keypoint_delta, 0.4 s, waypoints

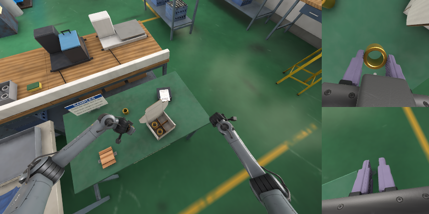R 441 849 287, 52 84 13, 24 0 -97, 16. L -212 827 249, 1 98 22, 83 11 -54, 44. Base. Head 0 63. Camera 1744, 0 89 45, 100 0 0

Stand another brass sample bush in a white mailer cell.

R500501500499499501499499501 L635490511499499491529504497 B500500500 E500500
